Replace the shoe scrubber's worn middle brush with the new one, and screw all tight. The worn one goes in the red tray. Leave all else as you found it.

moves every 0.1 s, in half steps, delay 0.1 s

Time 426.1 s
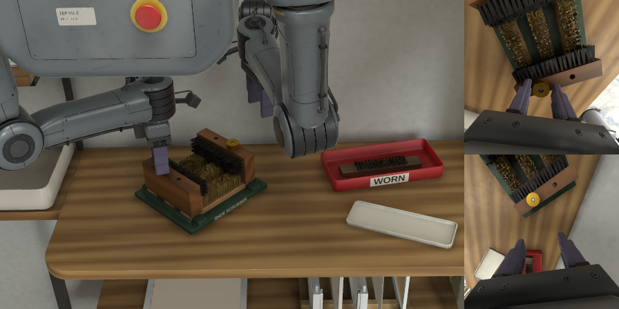C535 R504701587500600500463500593060e521658499 L449720561500600500524500403039e395659502

L500500500500502500461
hold
hold
hold
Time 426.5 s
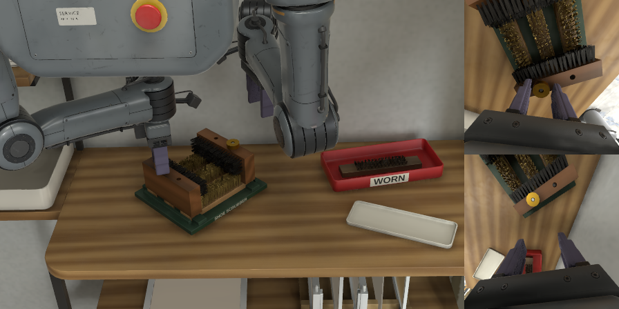C535 R504701587500600500463500593060e521658499 L449720561500600500524500403039e395659502

hold
hold
L499500498500508500500
L499500498500546500500
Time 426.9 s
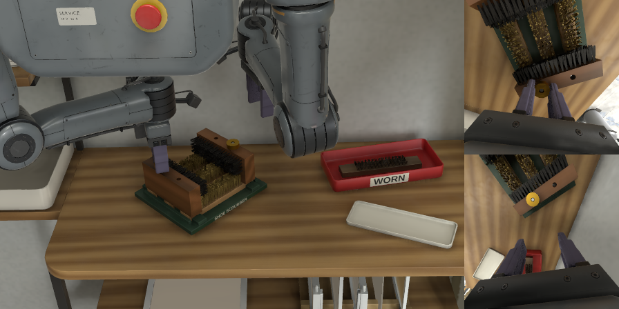C535 R504701587500600500463500593060e521658499 L449720561500600500523500403027e395659502

L499500498500586500500
L499500498500604500500
L499500498498608501500
L499500498498608501500
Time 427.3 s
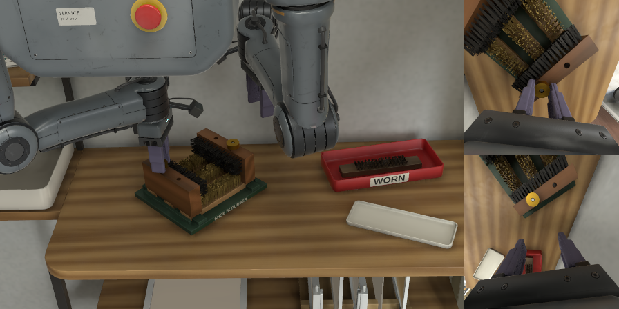C535 R504701587500600500463500593060e521658499 L449720561500600501461500408027e392659498

L499500498498610501500
L499500498498610501500
L499500498498608501500
L499500498499608503500
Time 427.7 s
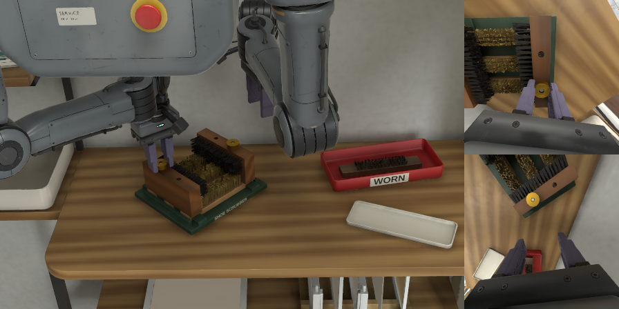C535 R504701587500600500463500593060e521658499 L449720561500600500406501466027e390659494

L499500498499608503500
L499498498499608503500
L499498498499606503500
L499498498501608502500
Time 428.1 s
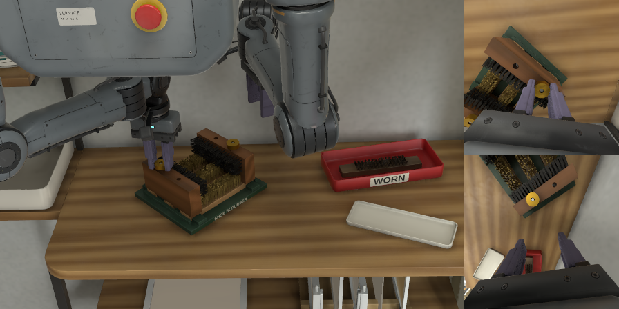C535 R504701587500600500463500593060e521658499 L449720561500600500407500536027e390659493

L499498498501608502500
L499498498501608502500
L499498498501606502500
L499498498501606502500
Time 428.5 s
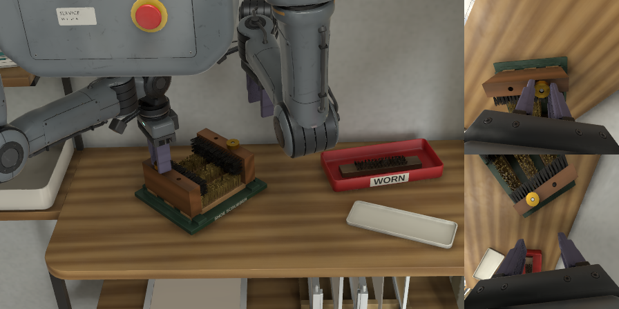C535 R504701587500600500463500593060e521658499 L449720561501600500463500593027e391659492

L499498498501608502500
L499498498501608502500
L499498498501608502500
L499498498501608502500
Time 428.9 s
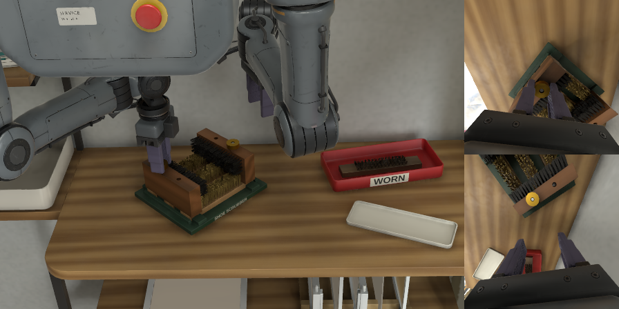C535 R504701587500600500463500593060e521658499 L449720561500600500542500591027e393659493

L499498498501604502500
L499498498500590500500
L499498498500570500500
L499498498500540500500
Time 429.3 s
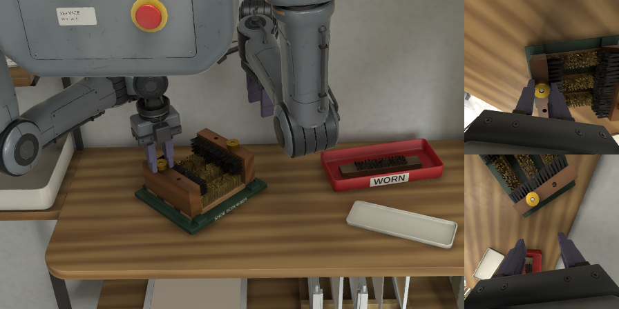C535 R504701587500600500463500593060e521658499 L449720561500600500593500537027e395659496

L499498498500514500500
hold
hold
L499498498500528500500
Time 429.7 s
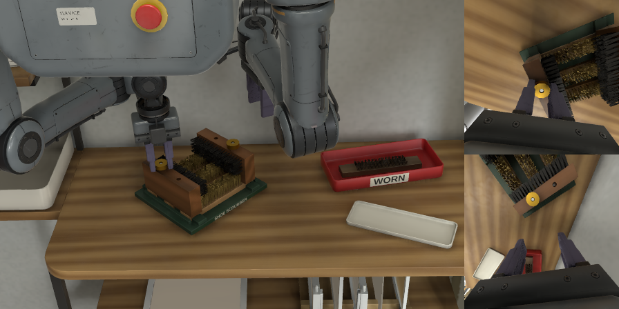C535 R504701587500600500463500593060e521658499 L449720561500600500598500520027e396659497

L499498498500552500500
L499498498500538500500
hold
L499498498501504502500
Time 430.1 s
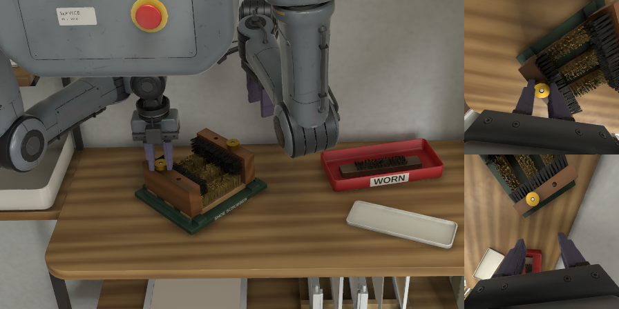C535 R504701587500600500463500593060e521658499 L449720561500600500600500497027e397659498

hold
hold
L499498498500524500500
L499498498500542500500
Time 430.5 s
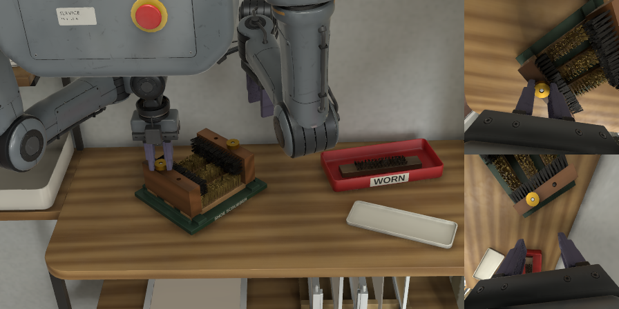C535 R504701587500600500463500593060e521658499 L449720561500600500600500496027e396659499

L500498500500532500500
hold
hold
L500498500500506500500
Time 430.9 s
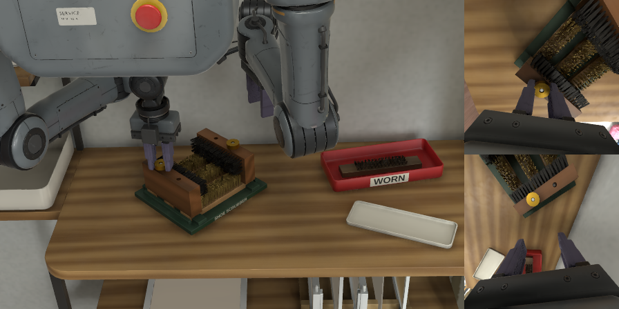C535 R504701586500600500463500593060e521658499 L449720561501600500597500478027e397659500

hold
L500498500501504502533
hold
L500498500500504500500
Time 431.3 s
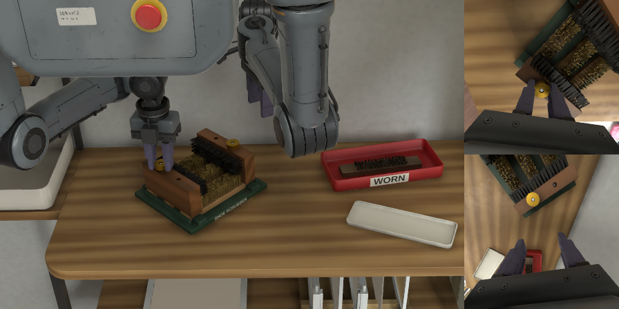C535 R504701586500600500463500593060e521658499 L449720561500600500597500477027e397659500

hold
hold
hold
hold
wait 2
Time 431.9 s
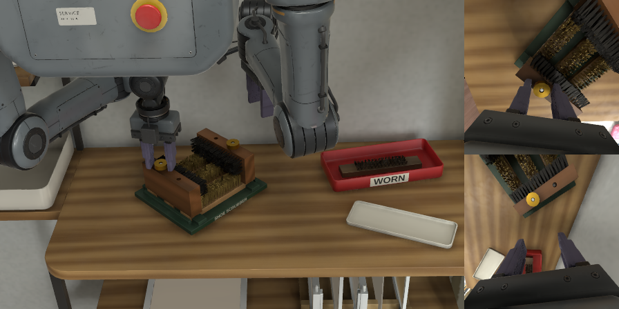C535 R504701587500600500463500593060e521658499 L449720561500600501597500476052e398659500

hold
L500500500498496501500
L500496500500470500500
L500490500500440500500
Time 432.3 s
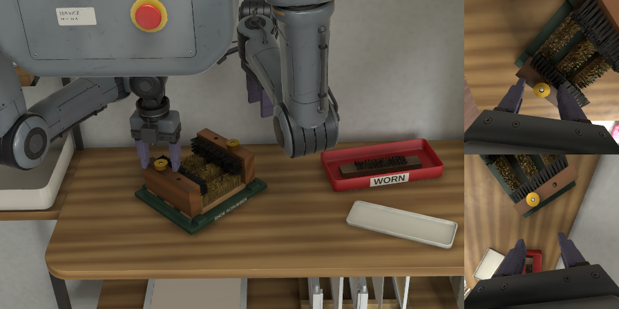C535 R504701587500600500463500593060e521658499 L449720561500600500598500480060e398659499

L497486499500418500500
L500484500500404500500
L502474499500400500500
L500464496500400500500
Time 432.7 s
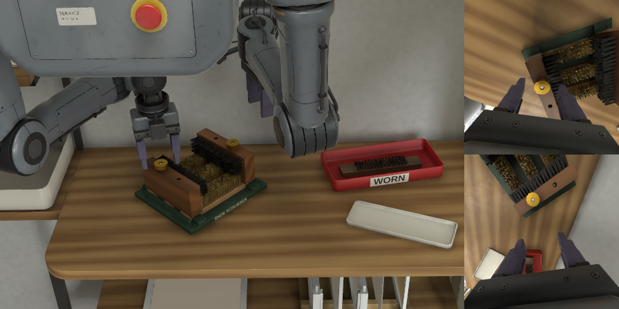C535 R504701586500600500463500593060e521658499 L449717561500600500594500534060e398659494

L501460479500408500500
L501462462501420502500
L500468444501438502500
L501474432500452500500
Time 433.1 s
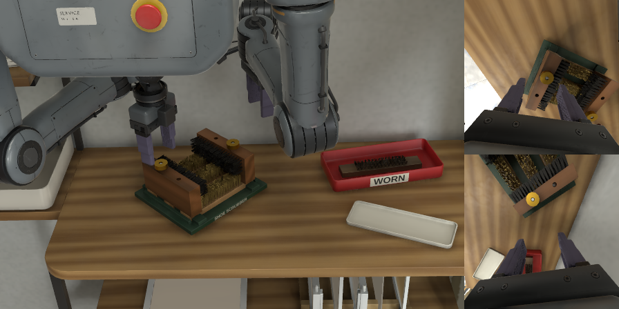C535 R504701587500600500463500593060e521658499 L449709557500600500550500586060e398658486

L501476428500458500500
L500476430500460500500
L500480439500466500500
L501484450500472500500
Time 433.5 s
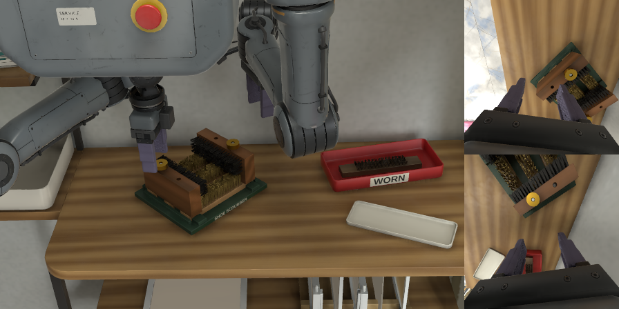C535 R504701586500600500463500593060e521658499 L449703542500600501518499598060e389656477

L502490472500484500500
L502496490497494499500
hold
L501502502500500500500
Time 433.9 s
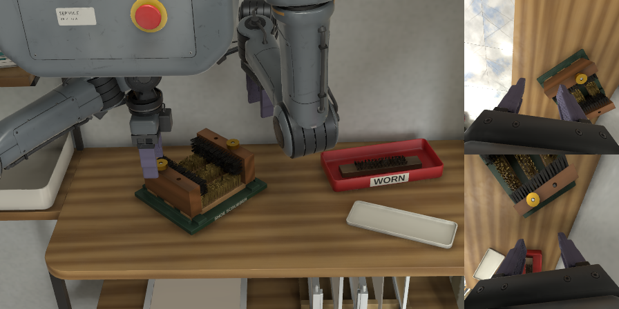C535 R504701587500600500463500593060e521658499 L449701535500600500504500600060e385655474

hold
L498500501
hold
hold
